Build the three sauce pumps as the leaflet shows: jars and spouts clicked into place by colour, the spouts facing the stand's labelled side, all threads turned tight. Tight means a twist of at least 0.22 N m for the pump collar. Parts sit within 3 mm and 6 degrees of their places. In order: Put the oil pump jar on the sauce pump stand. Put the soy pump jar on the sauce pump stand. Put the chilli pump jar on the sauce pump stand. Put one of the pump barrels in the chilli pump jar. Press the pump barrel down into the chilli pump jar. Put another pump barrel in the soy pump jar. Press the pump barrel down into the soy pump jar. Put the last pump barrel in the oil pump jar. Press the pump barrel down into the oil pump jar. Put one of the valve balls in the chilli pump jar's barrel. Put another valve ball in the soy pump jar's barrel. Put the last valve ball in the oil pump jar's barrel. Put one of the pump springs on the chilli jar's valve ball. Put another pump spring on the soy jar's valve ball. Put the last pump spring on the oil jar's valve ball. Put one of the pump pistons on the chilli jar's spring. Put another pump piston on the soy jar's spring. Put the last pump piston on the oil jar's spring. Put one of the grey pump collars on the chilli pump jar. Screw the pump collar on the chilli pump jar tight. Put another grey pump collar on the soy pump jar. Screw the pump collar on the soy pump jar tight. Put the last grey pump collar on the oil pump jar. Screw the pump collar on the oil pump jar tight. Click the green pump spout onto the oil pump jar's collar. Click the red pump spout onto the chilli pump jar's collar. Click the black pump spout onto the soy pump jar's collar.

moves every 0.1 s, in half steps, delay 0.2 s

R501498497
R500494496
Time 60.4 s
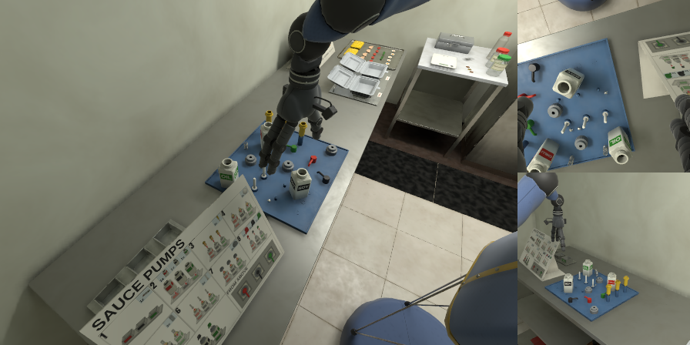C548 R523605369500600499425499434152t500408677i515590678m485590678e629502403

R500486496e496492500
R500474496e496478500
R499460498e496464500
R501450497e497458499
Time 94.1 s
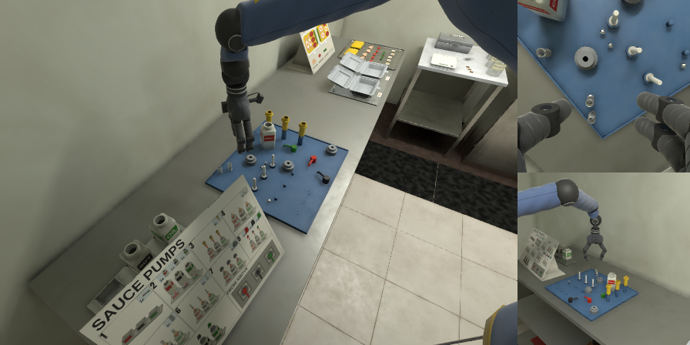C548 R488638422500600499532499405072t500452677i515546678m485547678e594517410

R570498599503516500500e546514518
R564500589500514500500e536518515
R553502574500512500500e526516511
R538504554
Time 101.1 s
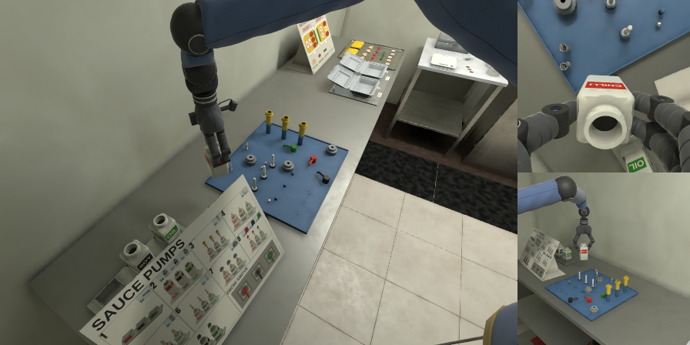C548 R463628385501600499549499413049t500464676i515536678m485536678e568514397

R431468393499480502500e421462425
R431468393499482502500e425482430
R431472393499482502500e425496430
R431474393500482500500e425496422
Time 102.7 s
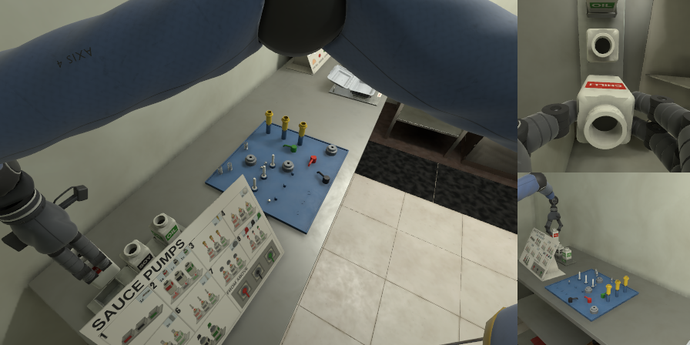C548 R407632302503600497584496446049t500464676i515536678m485536678e511518326

R499556494
R503534500
R503512500
hold
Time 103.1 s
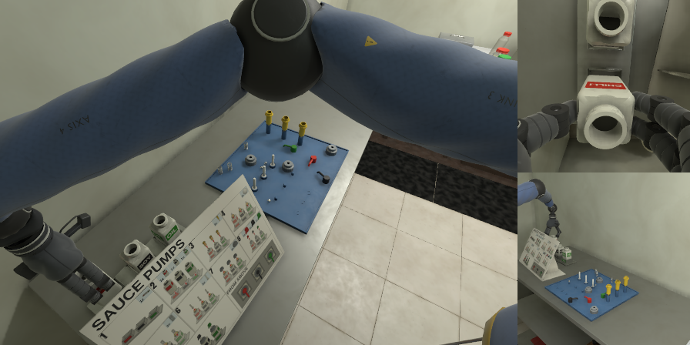C548 R406645299502600498586497449049t500464676i515536678m485536678e509528325

hold
hold
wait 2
R504500498
hold
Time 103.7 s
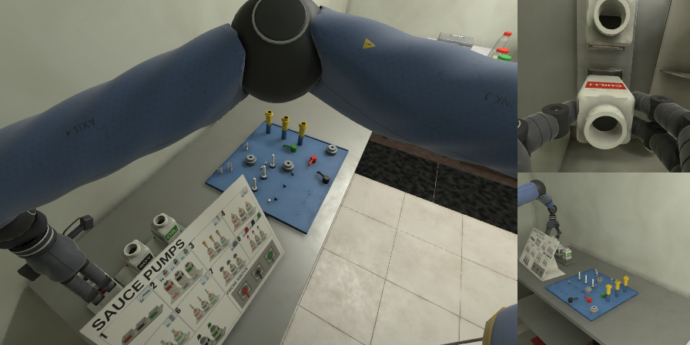C548 R406645299502600498586497449049t500464676i515536678m485536678e509528325

hold
hold
R504512498500498500500
R505530496
R505546496502498501500
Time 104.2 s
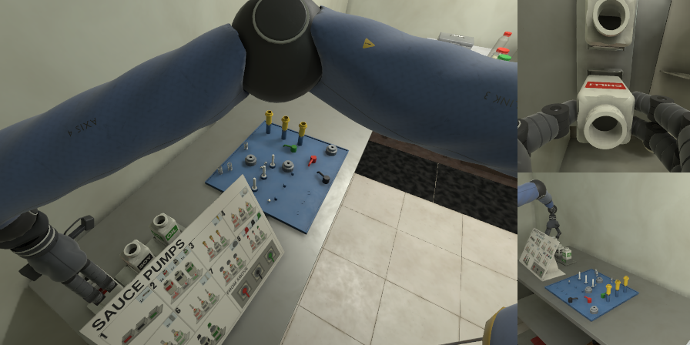C548 R406645299502600498586497449049t500464676i515536678m485536678e509529325

R504550498
R503544500
R501534498500500500500
R502524497
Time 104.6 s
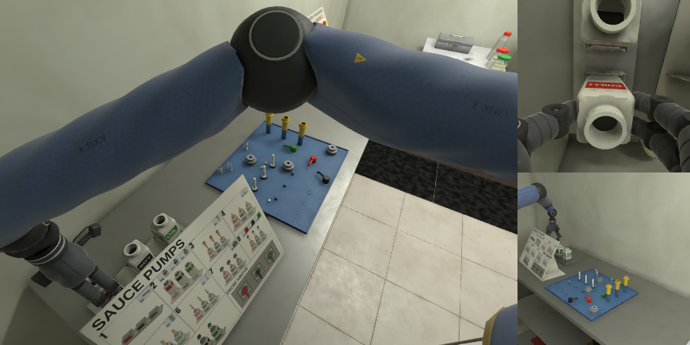C548 R406655299502600498587498450049t500464676i515536678m485536678e508535326

R502526497
hold
hold
R501516498
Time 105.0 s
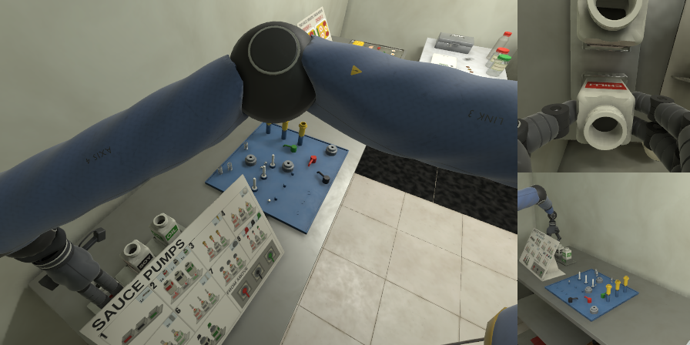C548 R407658299501600498587498450049t500465676i515536678m485536678e507536325

R501508498
R502500497
R502494497
R502492497
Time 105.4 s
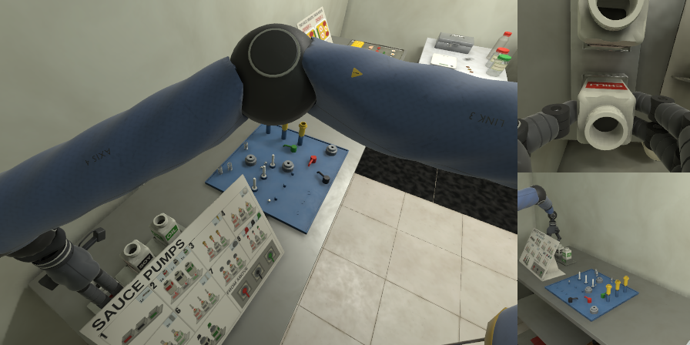C548 R406657299502600498587497450049t500465675i515537678m485537678e507536325

R501490498
hold
hold
Rt500514497i500488498m500488498
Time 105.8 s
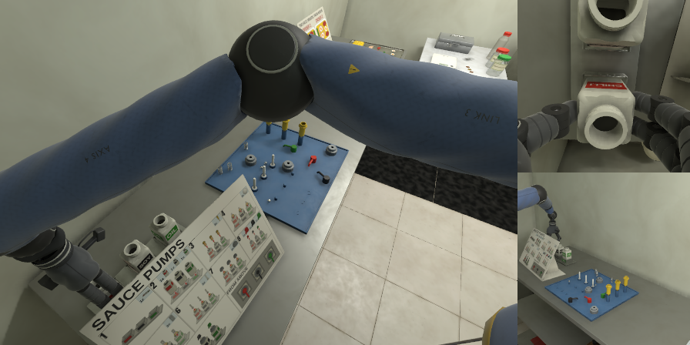C548 R406657299502600498587498450049t500465676i515537678m485537678e508536326

Rt500500499i500499500m500499500
Rt500499500i500501500m500501500
R501492498t500498500i500502500m500502500
Rt500497500i500503500m500503500
Rt500491500i500507499m500507499
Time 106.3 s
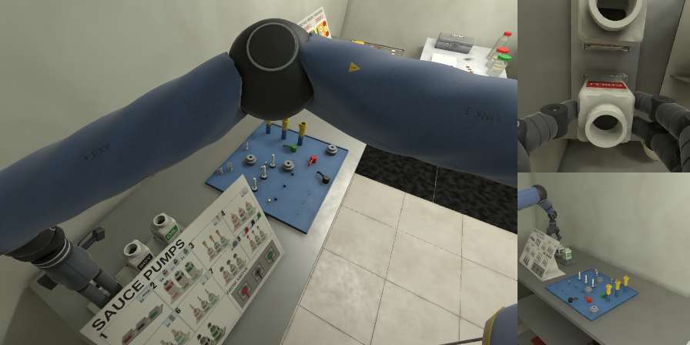C548 R406656299501600498587498450054t500462676i515539679m485539678e508535326

Rt500491500i500508499m500508499
Ri500505500m500505500
Ri500502500
hold
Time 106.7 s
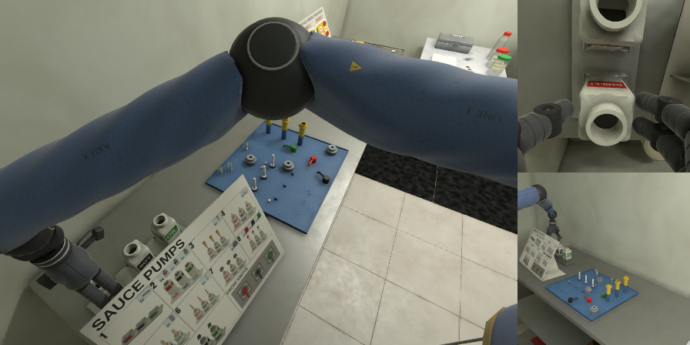C548 R406656299502600498587498450070t500453676i515546678m485546678e508535326

R502488497t500499501
R502470497
R501450498
R504436498
R509440509
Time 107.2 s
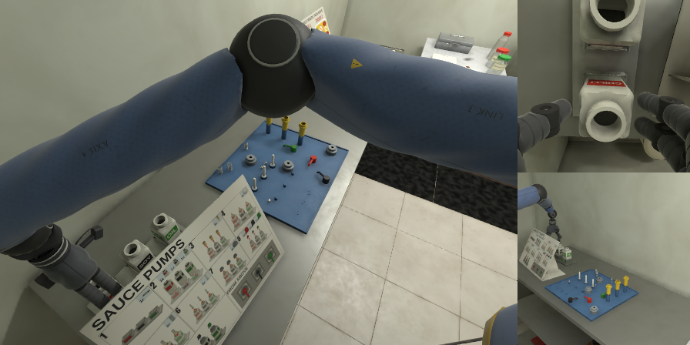C548 R406653299501600498587498450072t500452677i515547678m485547678e508532326

R519456528
R536476557
R550484585e535478576
R562488603e544478590
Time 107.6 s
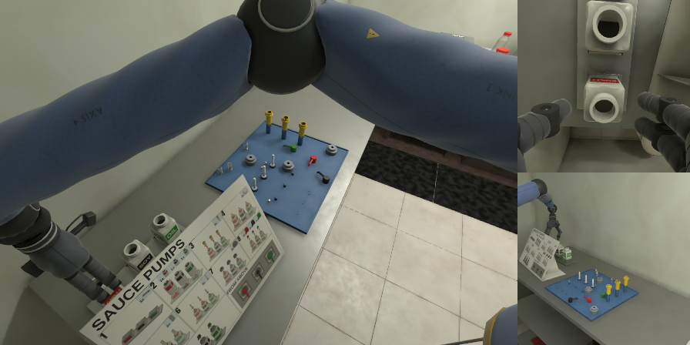C548 R409642303501600498587498450072t500452677i515547678m485547678e512525333

R567490609e550478592
R568492612500500497500e554486590
R568494612e555492585
R566496611e557496582
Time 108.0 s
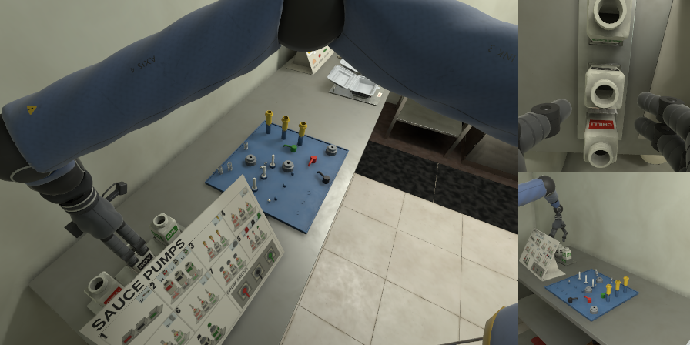C548 R421641324501600498587498450072t500452677i515547678m485547678e524518353

R566496611e559494576
R566494611e560494572
R568494612e560494567
R569496610500500497500e559496562
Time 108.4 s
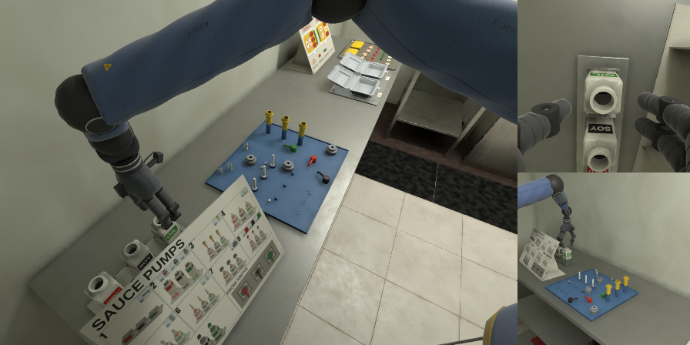C548 R435640348502600498587497450072t500452677i515547678m485547678e538516371

R567496609e558496556
R566494611e558498553
R566494611e557500550
R568496612e557502548
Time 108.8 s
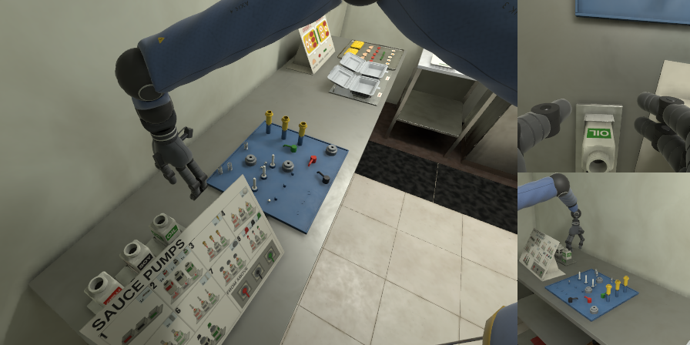C548 R449640372502600498587497450072t500452677i515547678m485547678e552513384

R566496611e557518550
R566494611500500497500e559530552
R566496611e555524544
R566494611e551514536
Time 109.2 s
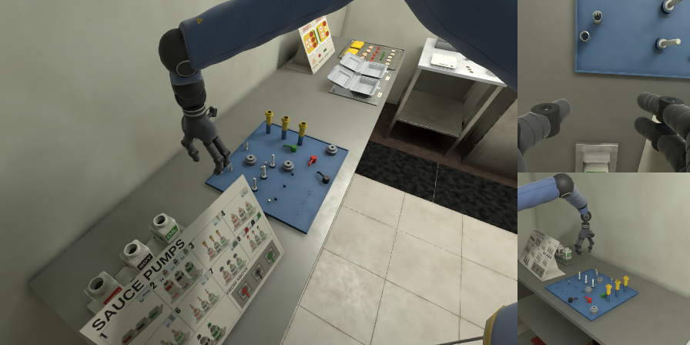C548 R463640396503600497587496450072t500452677i515547678m485547678e566515396

R566496608e546506528
R567494609e543506526
R566494611e538508522
R568494612e532510520
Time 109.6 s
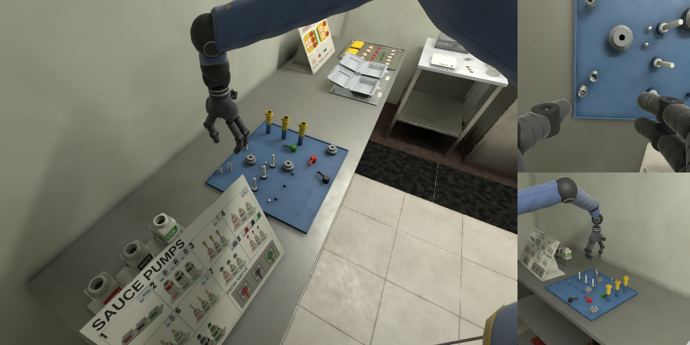C548 R477639420503600497587495450072t500452677i515547678m485547678e578516403

R566496611e529514518
R566494611500500500500e527528521
R566496611e519540521
R567498609501502498500
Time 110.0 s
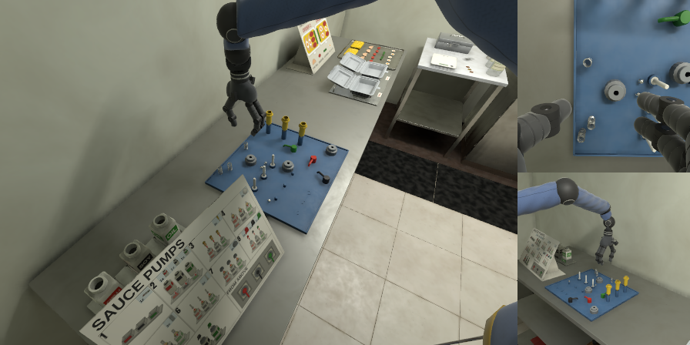C548 R491639444503600497587495450072t500452677i515547678m485547678e587518408

R565498605
R558500595501500498500
R548502578
R534506556
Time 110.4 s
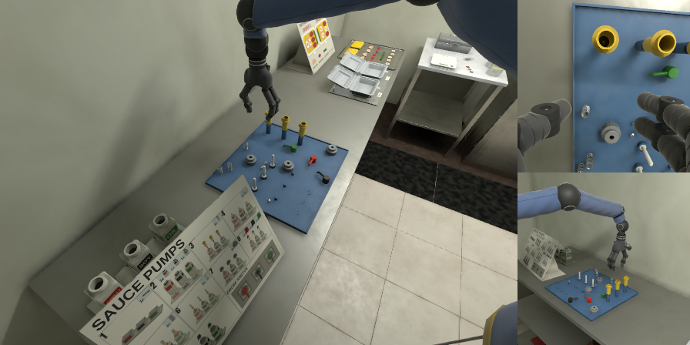C548 R504639467504600496586495450072t500452677i515547678m485547678e591522411

R522506535
R513506516
hold
hold
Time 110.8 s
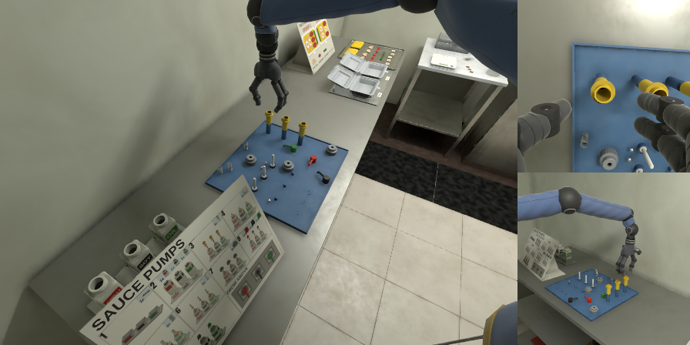C548 R511641478504600496587494450072t500452677i515547678m485547678e590525411

hold
hold
hold
R499496494
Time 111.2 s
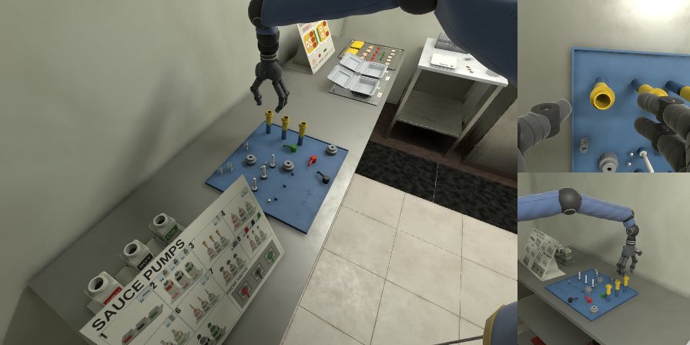C548 R511641479504600496586494450072t500452677i515547678m485547678e590525411

hold
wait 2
R501514498t500509500i500492500m500492500
R501534498t500512500i500488500m500488500
R501552498t500512500i500488500m500488500e485558504
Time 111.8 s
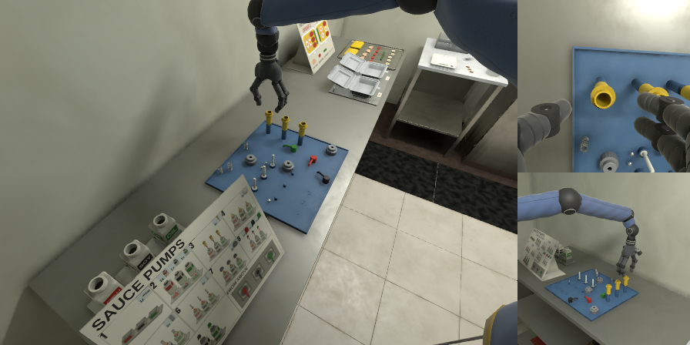C548 R511641478504600496586494450072t500452677i515546678m485547678e590526411

R501556498t500504499i500497500m500497500
R504548498t500513497i500491498m500491498
R501528496t500503499i500498499m500497499
R501508496t500510498i500492499m500492499
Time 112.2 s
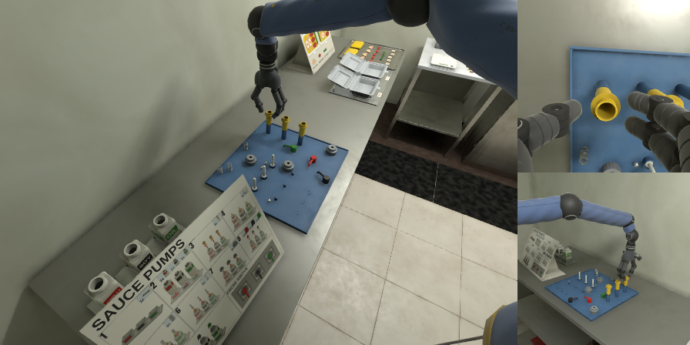C548 R511653479505600496586494450049t500464676i515535678m485536678e588535412

R502500494t500496501i500501501m500500501
Ri500501501m500501501
hold
Rt500503501i500497500m500496500
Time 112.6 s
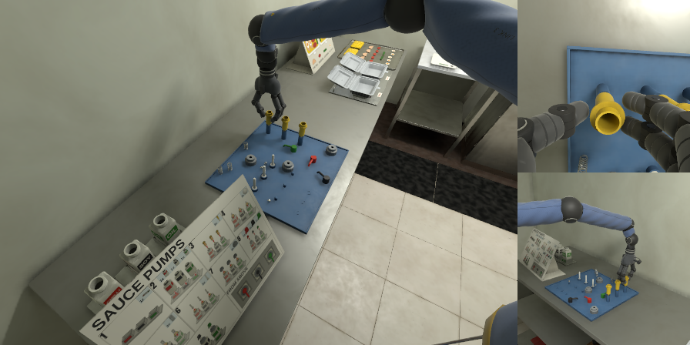C548 R511656479504600496586494450037t500470675i515530677m485530678e589535413

Ri500496500
Ri500496500m500495500
Rt500505500i500496500m500495500
Rt500505500i500496500m500496500
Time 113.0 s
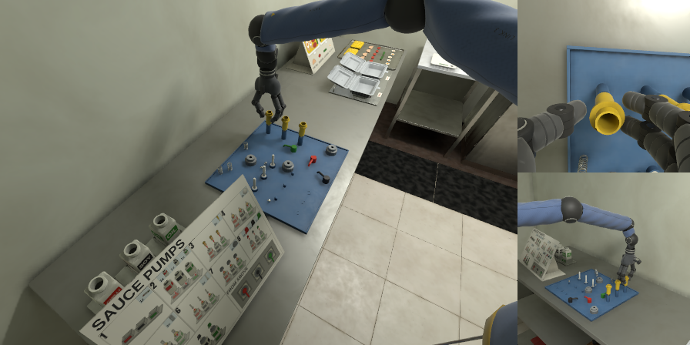C548 R511656479504600496586494450035t500471677i515529678m485528678e589535413

Rt500505500i500496500m500495500
Rt500505500i500496500m500495500
Rt500505500i500496500m500495500
Rt500505500i500496500m500495500
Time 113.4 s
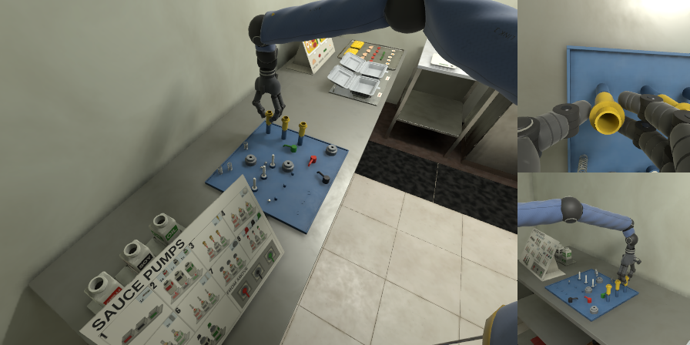C548 R511656479504600496586494450024t500476677i515524678m485522678e589535413

Rt500505500i500496500m500495500
Rt500501500i500496500m500499500
Rt500502499i500499500m500499500
Rt500506498i500497499m500496499
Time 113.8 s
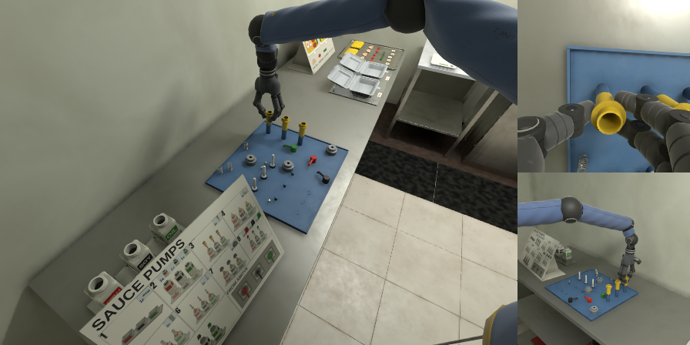C548 R511656479504600496586494450016t500481677i515520678m485518678e589535413

Rt500510496i500495498m500493497
Rt500507497i500496498m500495498
Rt500507497i500495498m500494498
Ri500494498
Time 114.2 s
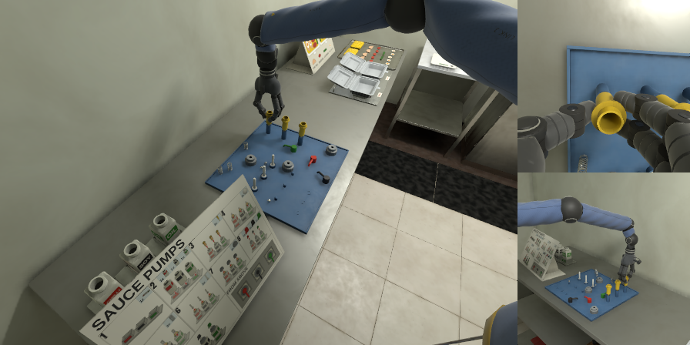C548 R511656479504600496586494450014t500482676i515520678m485517678e589535413

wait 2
Rt500508497m500494498
hold
R502496497
hold
Ri500493498m500493498
R502496497
Rt500509497
R502492497
R502476497
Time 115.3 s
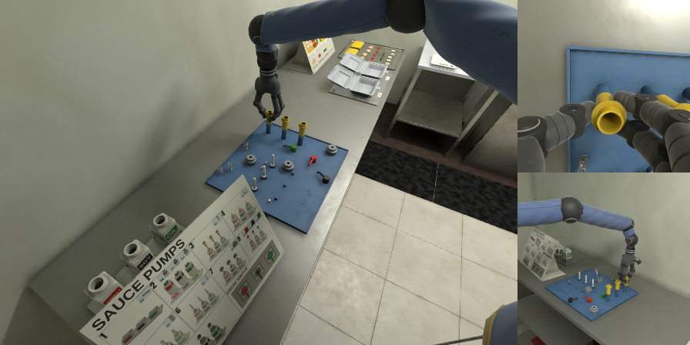C548 R511656479504600496586494450013t500482676i515519678m485517678e589535413

R502458497
R502436497i500493498
R500422493
R489424475
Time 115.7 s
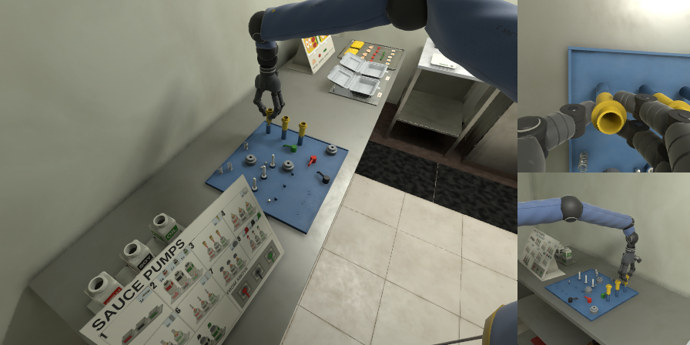C548 R511650479504600497586495450013t500482676i515520678m485517678e590531412

R476436451
R458450421
R446462400
R436470386e472482485
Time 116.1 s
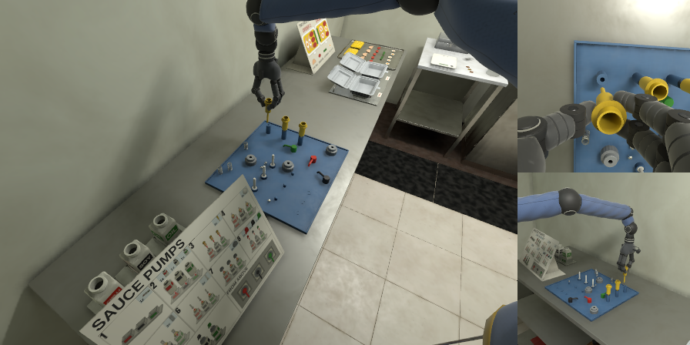C548 R507637473504600497586495450013t500482676i515519678m485517678e592523411

R436478383e464484482
R434480382
R434482382
R436484383
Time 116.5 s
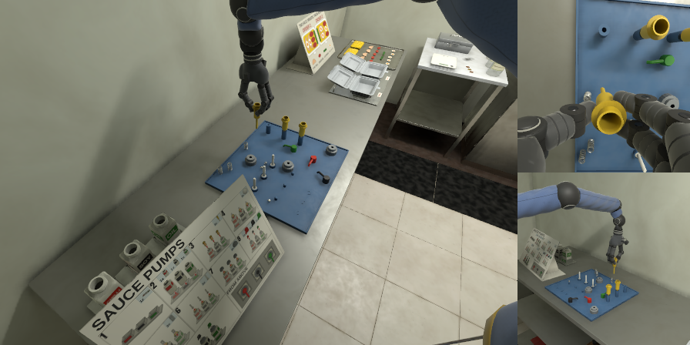C548 R494631450505600497586495450013t500482676i515519678m485517678e588518408

R436486383
R434486382e440496470
R431484383500500500500e431474456
R434484382e429472452
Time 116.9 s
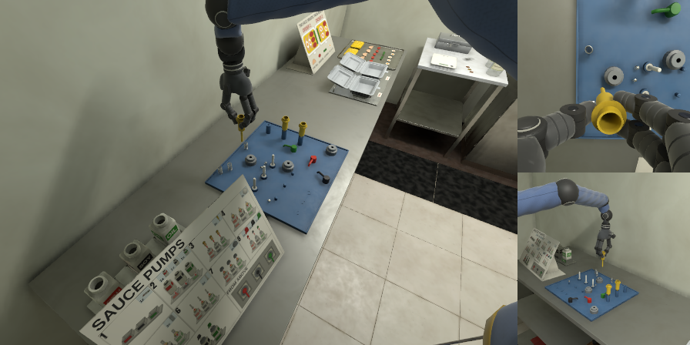C548 R480629426505600497586494450013t500482676i515519678m485517678e579516404

R436482383e432484454
R436484383498500499500
R434484385
R436486383e428496446
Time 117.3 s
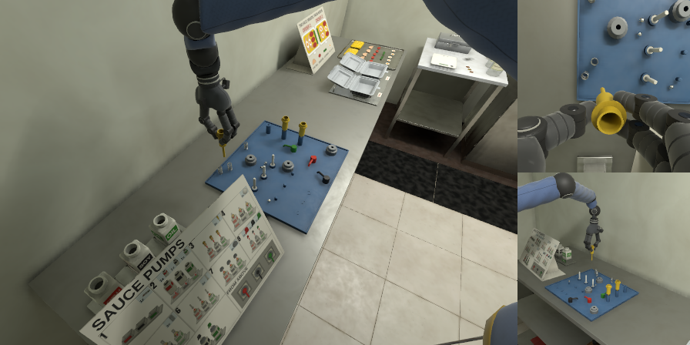C548 R466626402505600497586494450013t500482676i515519678m485517678e566511394

R436486383e429480435
R434484382500500500500e428482429
R434484382
R434484385
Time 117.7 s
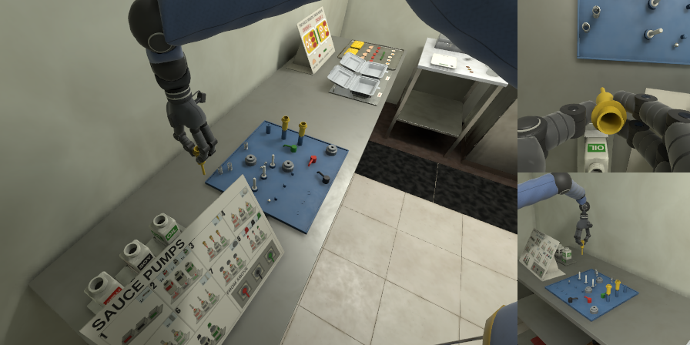C548 R452624378506600497586493450013t500482676i515519678m485517678e551507381

R434486385
R434488382500500500500e427508419
R434488382e427490402
R434484382e429490396
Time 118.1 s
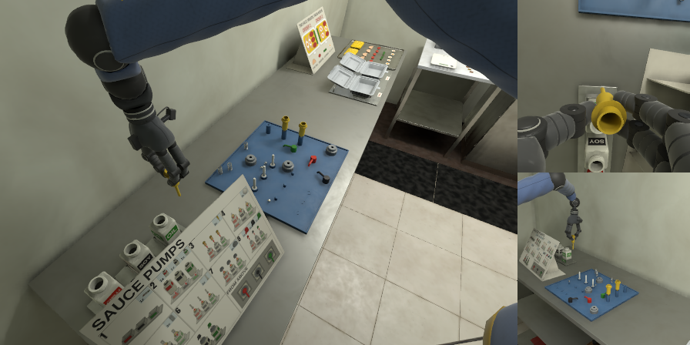C548 R438621355506600497586493450013t500482676i515519678m485517678e537507366

R436484383e432504398
R436486383
R436490383
R434494385500500500500
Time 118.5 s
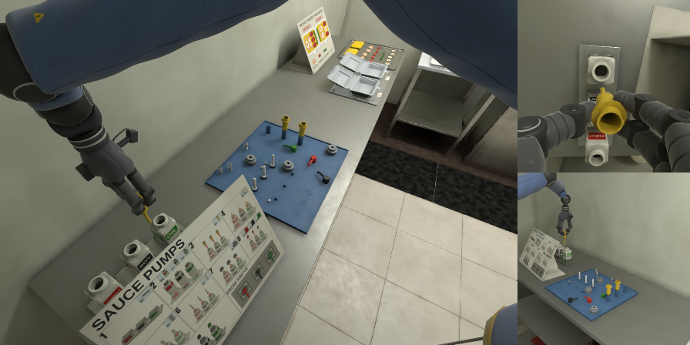C548 R424619330507600497586492450013t500482676i515519678m485517678e524506345

R438500390
R448508404
R460514425
R478522455
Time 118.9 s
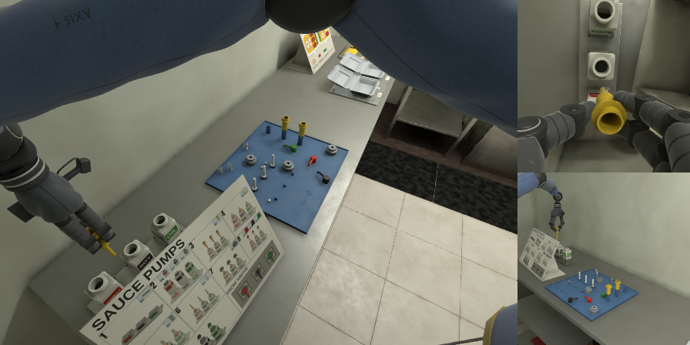C548 R410618308508600497586492450013t500482676i515519678m485517678e512512323

R489522477
R497512493
R502502497
hold
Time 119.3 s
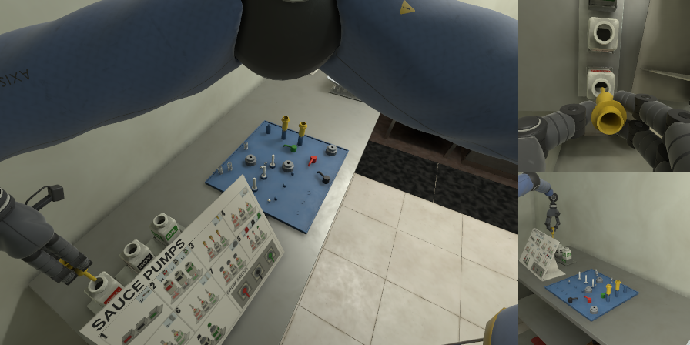C548 R405623299507600497586492450013t500482676i515519678m485517678e509517315

hold
hold
hold
R503500500
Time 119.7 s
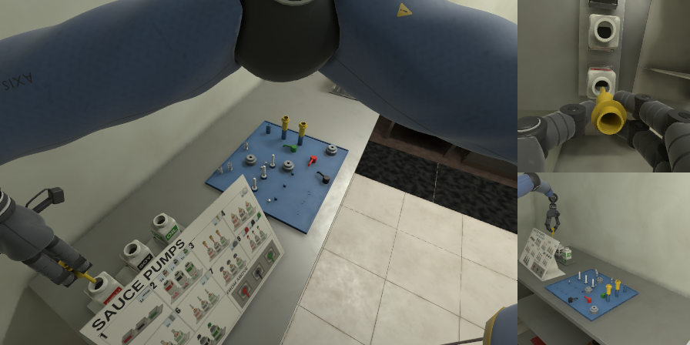C548 R405623299507600497586492450013t500482676i515519678m485517678e509516316

R504500501
hold
hold
hold
R502516497i500492497m500492497
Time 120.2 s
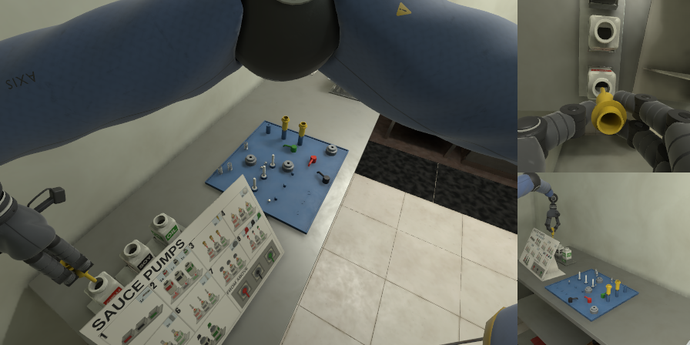C548 R406623299507600497586492450013t500482676i515519678m485517678e509516317

R505536496500500503500
R505556496
R503560500
R501550498
R502532497
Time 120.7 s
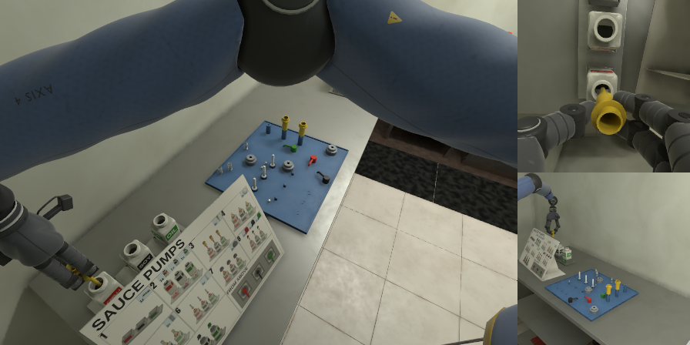C548 R406632299506600497586493450013t500482676i515519677m485516678e508522319

R502512497
hold
hold
hold
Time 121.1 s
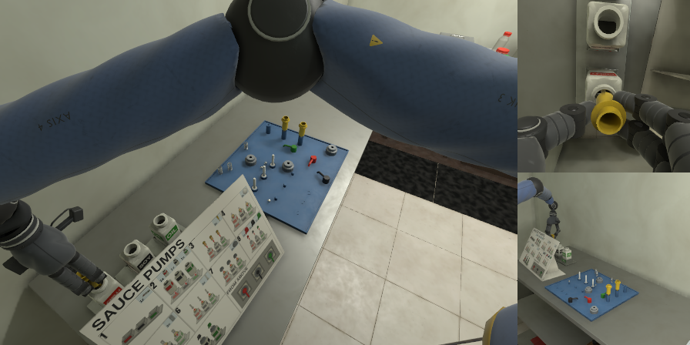C548 R406638299506600497586493450013t500482676i515519677m485516678e508525320

R501502498500500503500
R501504498
R503506500
R504508498
